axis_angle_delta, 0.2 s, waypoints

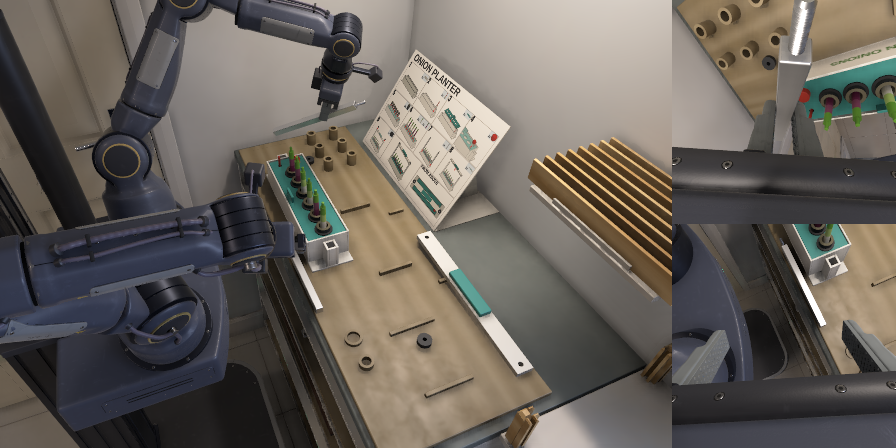R 244 -189 278, 21 58 -79, 94 -34 0, 110. L 516 233 231, -8 33 -94, -50 -83 -25, 15. Base. Camera 144 -745 854, 28 67 -69, 93 -38 0

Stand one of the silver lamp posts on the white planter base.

right position: 0.0 0.0 0.0
left position: -1.1 1.5 1.2; rotation: -0.20 -0.49 0.85 9.4; gripper: 0.0
base: 0.0 0.0 0.0
